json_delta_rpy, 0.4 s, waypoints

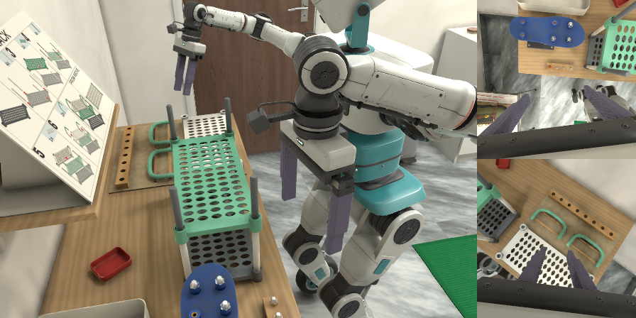R 430 -444 240, 34 12 -93, 27 -96 -3, 50. L 439 400 345, 0 0 -100, 0 -100 0, 128. Base. Camera 709 802 786, -29 -78 -56, -92 39 -5

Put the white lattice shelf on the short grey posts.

{"right": {"position": {"x": -24.4, "y": -129.0, "z": -76.8}, "rotation": {"roll": -4.8, "pitch": 14.1, "yaw": -4.0}}, "left": {"position": {"x": 0.1, "y": 0.1, "z": -0.1}}}
